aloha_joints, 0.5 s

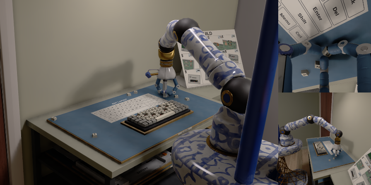R joints 17 61 -26 62 20 64 19, 567 -314 18, -7 -5 -100, 51 -86 1, 16, tips 0 -15 132, 14 8 133, -15 8 133. Torso joints 543. Base. Camera -382 976 635, 61 -71 -36, -74 -67 6
[0.303, 1.065, -0.452, 1.074, 0.357, 1.112, 0.327, 0.11, 0.000, -0.015, 0.132, 0.014, 0.008, 0.133, -0.015, 0.008, 0.133, 0.543, 0.000, 0.000, 0.000]

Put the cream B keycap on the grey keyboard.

[0.277, 0.991, -0.471, 1.129, 0.353, 1.126, 0.249, 0.10, 0.000, -0.016, 0.132, 0.012, 0.007, 0.133, -0.013, 0.007, 0.133, 0.542, 0.000, 0.000, 0.000]
